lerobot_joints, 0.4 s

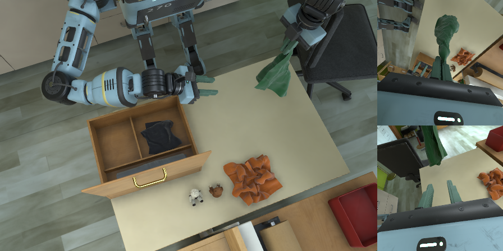R joints 94 40 -65 117 92 -46 -14, 470 9 1027, 13 87 -47, 99 -15 0, 34. L joints 158 41 -107 88 128 -94 151, 499 213 1184, 0 -20 -98, 97 25 -5, 2. Torso joints 404. Base. Camera 902 -242 2017, -31 13 -94, 35 94 1
{"right_j1.pos": 94.3, "right_j2.pos": 39.7, "right_j3.pos": -64.8, "right_j4.pos": 116.6, "right_j5.pos": 91.5, "right_j6.pos": -45.6, "right_j7.pos": -13.7, "right_grip.pos": 31, "left_j1.pos": 158.4, "left_j2.pos": 40.6, "left_j3.pos": -107.3, "left_j4.pos": 87.6, "left_j5.pos": 128.4, "left_j6.pos": -94.2, "left_j7.pos": 151.3, "left_grip.pos": 2, "t1.pos": 404.0, "forward.pos": 0.0, "left.pos": 0.0, "turn_left.pos": 0.0}

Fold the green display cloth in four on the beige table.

{"right_j1.pos": 94.3, "right_j2.pos": 39.7, "right_j3.pos": -64.8, "right_j4.pos": 116.6, "right_j5.pos": 91.5, "right_j6.pos": -45.6, "right_j7.pos": -13.7, "right_grip.pos": 31, "left_j1.pos": 158.4, "left_j2.pos": 40.6, "left_j3.pos": -107.4, "left_j4.pos": 87.5, "left_j5.pos": 128.5, "left_j6.pos": -94.2, "left_j7.pos": 151.3, "left_grip.pos": 0, "t1.pos": 404.0, "forward.pos": 0.1, "left.pos": 0.0, "turn_left.pos": 0.0}
